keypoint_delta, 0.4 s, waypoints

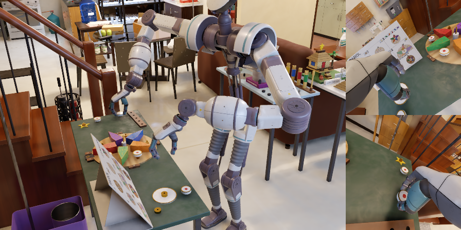R -390 977 2090, 0 100 -1, -100 0 -8, 36, tips 21 29 153, 30 85 154, 5 86 154. L -67 854 1372, 1 100 0, 97 -1 26, 54, tips 21 -20 153, 30 -95 154, 6 -95 155. Camera 1819, -1 43 90, 100 3 0

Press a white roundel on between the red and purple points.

R490469414484499507516499494t503529492i499480494m501490497 L500500500505500501496500499t500500500i500500500m499499500
